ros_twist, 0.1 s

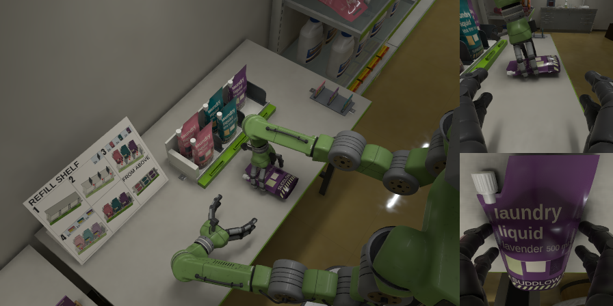R 553 -99 827, -28 -1 -96, 5 -100 0, 108, tips 18 -62 147, 18 62 146, -18 63 147, -18 -62 147. L 535 135 917, -1 -98 -21, -100 1 0, 124, tips 18 70 146, 18 -70 146, -18 -70 146, -18 70 147. Base. Camera 169 651 2195, 34 -45 -83, -80 -60 0

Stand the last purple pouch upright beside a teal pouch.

right_twist: {linear: {x: 0.000, y: 0.000, z: 0.000}, angular: {x: 0.00, y: 0.00, z: 0.00}}
right_gripper: {position: 0.091}
right_thumb: {thumb_x: 0.000, thumb_y: 0.010, thumb_z: -0.001}
right_index: {index_x: 0.000, index_y: -0.044, index_z: 0.000}
right_middle: {middle_x: 0.000, middle_y: -0.042, middle_z: 0.000}
right_ring: {ring_x: 0.000, ring_y: 0.045, ring_z: 0.000}
left_twist: {linear: {x: 0.000, y: 0.000, z: 0.000}, angular: {x: 0.00, y: 0.00, z: 0.00}}
left_gripper: {position: 0.124}
left_thumb: {thumb_x: 0.000, thumb_y: 0.000, thumb_z: 0.000}
left_index: {index_x: 0.000, index_y: 0.000, index_z: 0.000}
left_middle: {middle_x: 0.000, middle_y: 0.000, middle_z: 0.000}
left_ring: {ring_x: 0.000, ring_y: 0.000, ring_z: 0.000}
cmd_vel: {linear: {x: 0.000, y: 0.000}, angular: {z: 0.00}}
